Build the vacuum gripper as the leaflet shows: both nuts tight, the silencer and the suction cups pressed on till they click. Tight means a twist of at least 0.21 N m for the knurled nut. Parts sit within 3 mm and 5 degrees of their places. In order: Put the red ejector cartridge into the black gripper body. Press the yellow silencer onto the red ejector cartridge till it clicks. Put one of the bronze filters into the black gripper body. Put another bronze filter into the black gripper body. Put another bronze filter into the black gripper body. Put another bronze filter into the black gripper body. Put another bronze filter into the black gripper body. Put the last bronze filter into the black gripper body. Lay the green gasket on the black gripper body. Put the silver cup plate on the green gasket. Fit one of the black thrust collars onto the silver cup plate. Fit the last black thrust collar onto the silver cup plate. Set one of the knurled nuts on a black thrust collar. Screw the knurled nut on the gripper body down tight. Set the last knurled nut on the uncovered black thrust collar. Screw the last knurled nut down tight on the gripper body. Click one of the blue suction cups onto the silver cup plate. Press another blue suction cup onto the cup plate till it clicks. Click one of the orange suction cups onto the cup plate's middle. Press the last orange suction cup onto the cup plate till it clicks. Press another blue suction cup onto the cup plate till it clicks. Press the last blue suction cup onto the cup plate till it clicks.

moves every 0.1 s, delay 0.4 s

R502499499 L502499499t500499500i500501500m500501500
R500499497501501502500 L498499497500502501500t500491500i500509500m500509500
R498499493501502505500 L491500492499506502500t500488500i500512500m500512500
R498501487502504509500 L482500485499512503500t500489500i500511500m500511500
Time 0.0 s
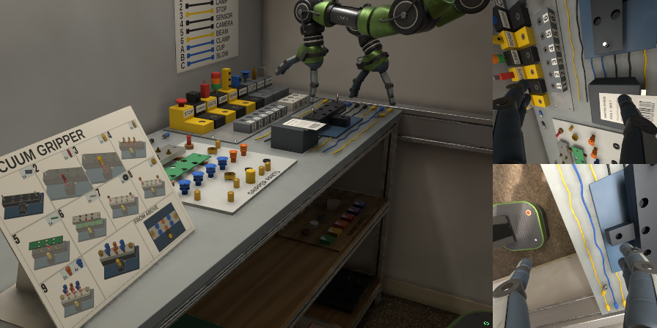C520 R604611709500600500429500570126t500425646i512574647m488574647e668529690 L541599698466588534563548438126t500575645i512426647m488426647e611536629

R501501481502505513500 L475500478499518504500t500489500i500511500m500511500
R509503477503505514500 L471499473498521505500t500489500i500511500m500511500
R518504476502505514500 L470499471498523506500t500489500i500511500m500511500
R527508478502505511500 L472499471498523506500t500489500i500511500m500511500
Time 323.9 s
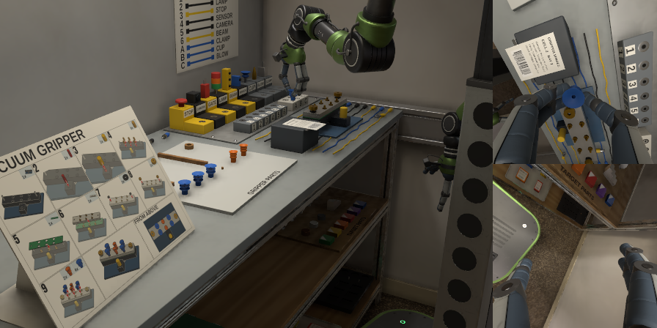C520 R654678678485587548495451587126t500425646i512574647m488574647e687550627 L540604702503600495438506579016t500517645i512484647m488484646e578557610

L539499554501515500500
L539500554501515500500
L538505553501512500500
L536511551501508500500
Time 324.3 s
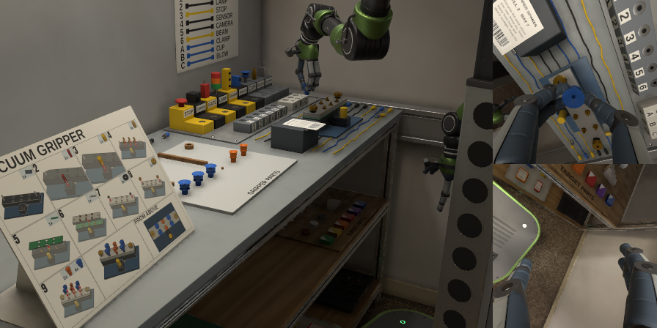C520 R654678679485587548495451587126t500425646i512574647m488574647e687550627 L553604721503600494454507589016t500517645i512484647m488484646e578552624

L528517538
L517520523501502499500
L508516509
hold
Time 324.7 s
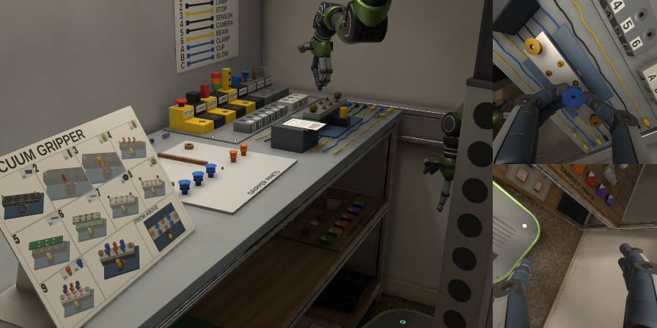C520 R654678679485587547495451587126t500425646i512574647m488574647e687550627 L566605739502600494470507595016t500517645i512484647m488484646e580542640

L500502499501500500500t500493498i500507498m500505499
Lt500494498m500504499
hold
hold
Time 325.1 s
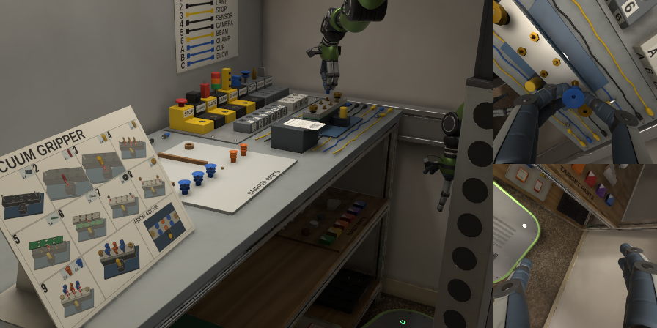C520 R654678679485587547495451587126t500425646i512574647m488574647e687550627 L573611750502600494473507596016t500517645i512484647m488484646e582531653

hold
hold
hold
hold
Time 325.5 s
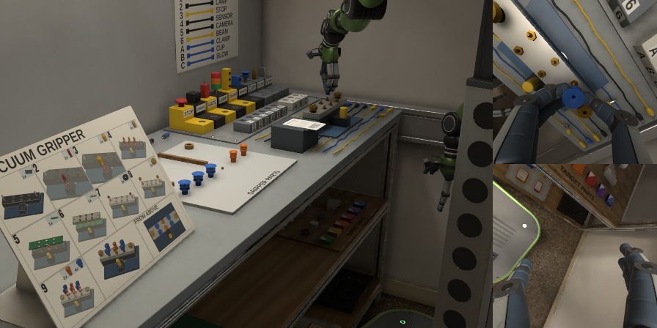C520 R654678678485587547495451587126t500425646i512574647m488574647e687550627 L573612750502600494473506596017t500517645i512484647m488483646e582531653

L499499497
hold
hold
hold
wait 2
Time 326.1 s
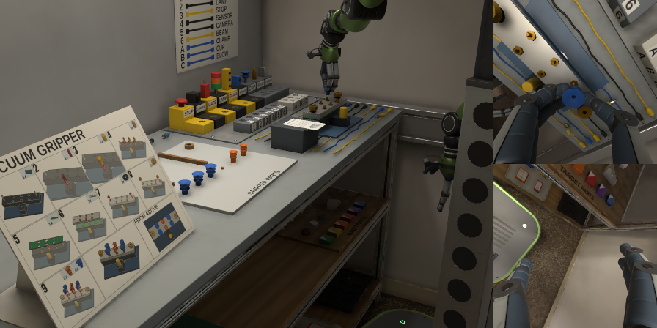C520 R654678679485587547495451587126t500425646i512574647m488574647e687550627 L573612750502600494473506596017t500518645i512484647m488483646e582531653

hold
L500499498
L500502498
L500504497
L500506498
L500506498
L500506498
L500506498
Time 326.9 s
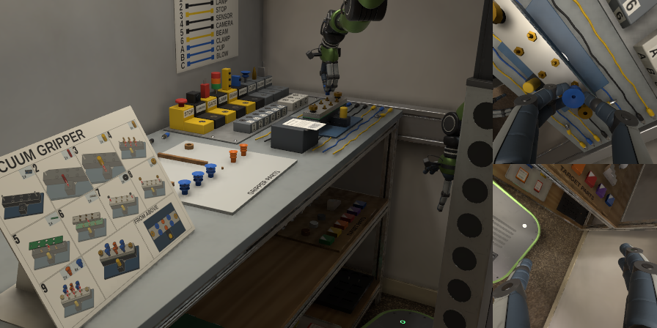C520 R654678679485587547495451587126t500425646i512574647m488574647e687550627 L573612750502600494473506596017t500518645i512484647m488483646e582532653

L500507498
L500505499
hold
hold
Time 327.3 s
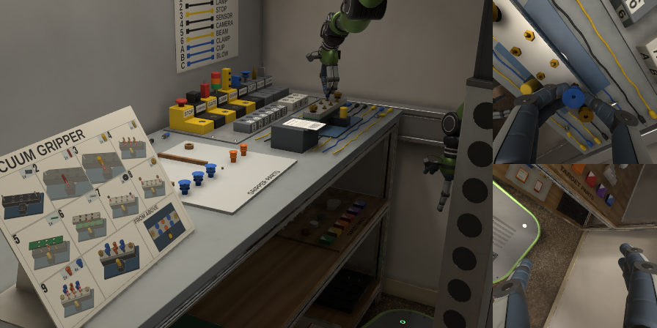C520 R654678679485587547495451587126t500425646i512574647m488574647e687550627 L573614750502600494473506596017t500518645i512484647m488483646e582531654

L500501498t500493498i500508497m500505498
Lm500506498
Lt500492497i500509497
Lt500494498i500507498m500505498
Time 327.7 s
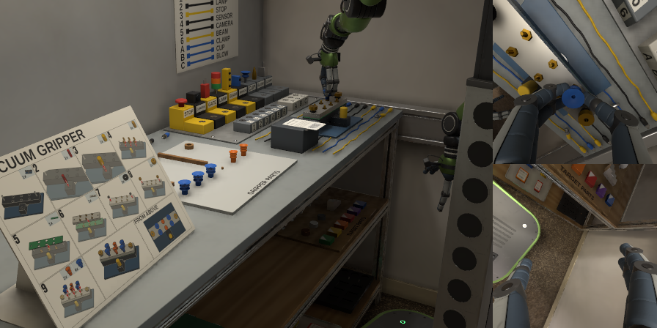C520 R654678678485587547495451587126t500425646i512574647m488574647e687550627 L573616750502600494473506596016t500517645i512484647m488483646e582530655

L500499498t500498499i500502499m500502499
Lt500501500i500499500m500499500
L500498498t500502500i500498500m500498500
Lt500503500i500497500m500496500
Lt500504500i500496500m500495500
L500497499t500504500i500495500
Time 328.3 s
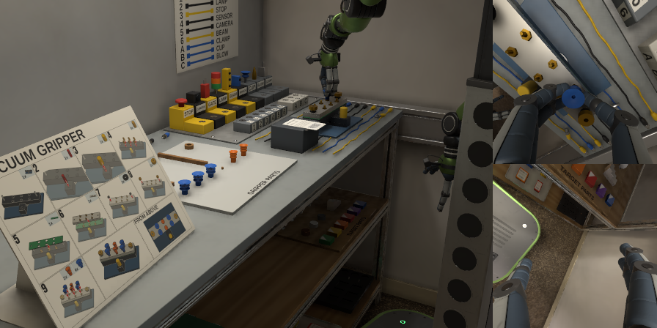C520 R654678679485587547495451587126t500425646i512574647m488574647e687550627 L573616750502600494473506596017t500518645i512484647m488483646e582530655

L500487499
L499475497500499500500t500504500i500496500m500497500
L491468484500495500500t500504500i500496499m500496500
L481467469500491500500
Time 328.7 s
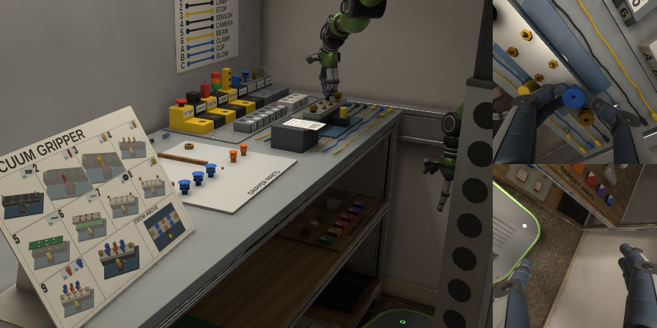C520 R654678679485587547495451587126t500425646i512574647m488574647e687550627 L573616749502600494473506596023t500521645i512481647m488480646e582530654

L471476454499487500500i500498500
L465485446499485500500
L462494442499484500500
L461498440499483500500
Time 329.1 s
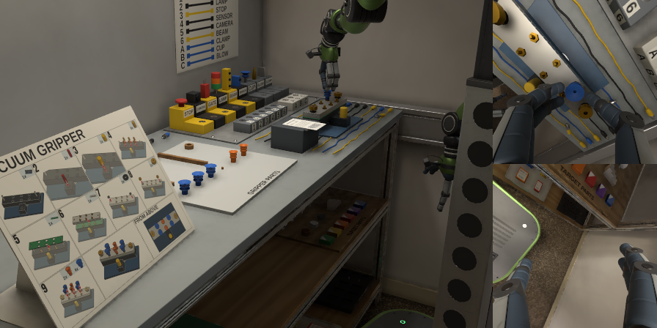C520 R654678679485587547495451587126t500425646i512574647m488574647e687550627 L572610749502600495472506596032t500525645i512476647m488476646e582534651

L461500440499483500500
L462500441500484500500
L462500441500484500500
L462500441499484500500
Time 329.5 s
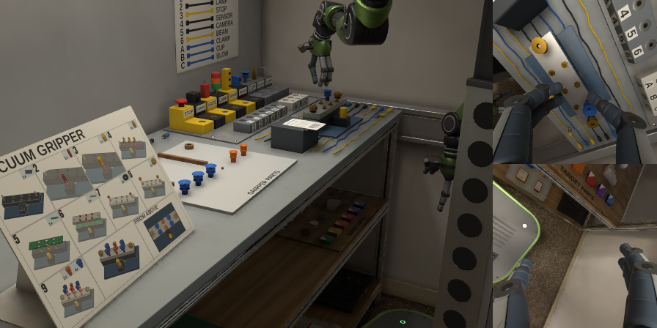C520 R654678678485587547495451587126t500425646i512574647m488574647e687550627 L562603733503600495457506590036t500527645i512474647m488474646e580547634

L462500441499484501500
L462500441499484501500
L462500441499484500500
L462499442499484500500
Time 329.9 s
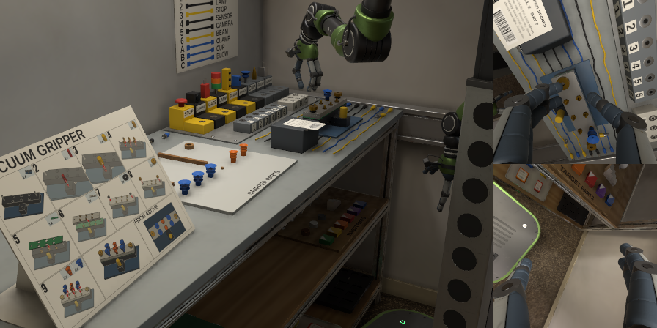C520 R654678679485587547495451587126t500425646i512574647m488574647e687550627 L549603713504600496441506581036t500527645i512474647m488474646e578554618

L462500442499484500500
L462500442500484501500
L462500442500484501500
L462500442500484501500
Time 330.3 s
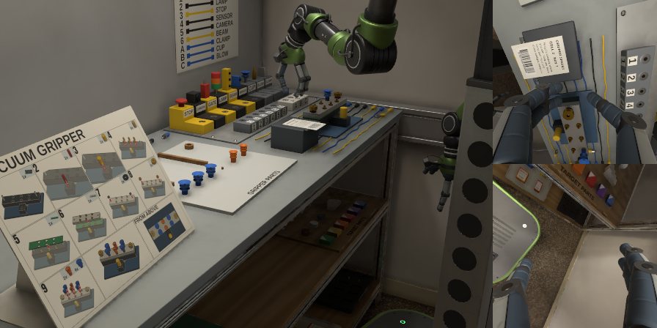C520 R654678678485587547495451587126t500425646i512574647m488574647e687550627 L536603694505600496427506568036t500527645i512474647m488474646e579559605

L462500442499484500500
L462500442499484500500
L462499442499484500500
L463500442499484501500
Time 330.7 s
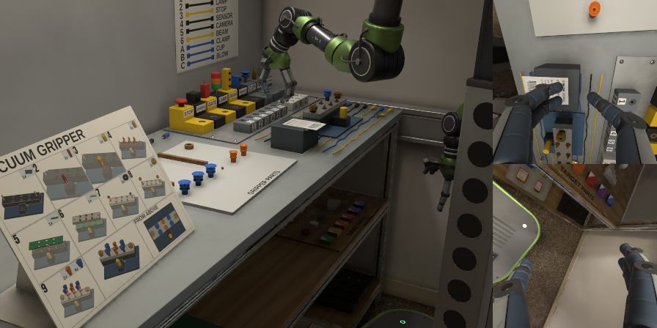C520 R654678678485587548495451587126t500425646i512574647m488574647e687550627 L524603674506600498416506553036t500527645i512474647m488474646e581560594

L463499442499484501500
L462500442499484501500
L462500442499484501500
L462500442499484501500
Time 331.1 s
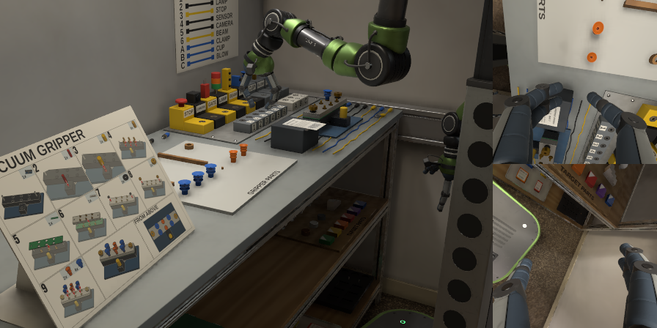C520 R654678678485587548495451587126t500425646i512574647m488574647e687550627 L511604655507600498407507537036t500527645i512474647m488474646e583561588

L462501442499484500500
L463504443499484500500
L465514447500484500500
L468527452499485501500
